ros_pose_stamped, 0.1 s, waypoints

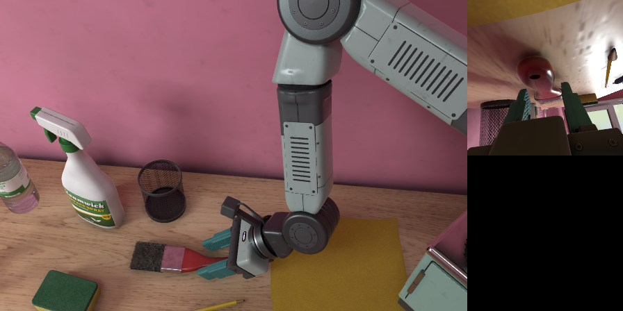R 272 -386 823, 51 -52 -69, 71 71 0, 46. Camera 476 -59 1583, -39 -50 -77, -78 63 0
pose: {position: {x: 0.2724, y: -0.3863, z: 0.8226}, orientation: {x: 0.350, y: 0.849, z: -0.153, w: 0.365}}
gripper: {position: 0.0456}

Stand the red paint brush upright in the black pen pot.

pose: {position: {x: 0.2726, y: -0.3862, z: 0.8206}, orientation: {x: 0.353, y: 0.848, z: -0.155, w: 0.365}}
gripper: {position: 0.0056}
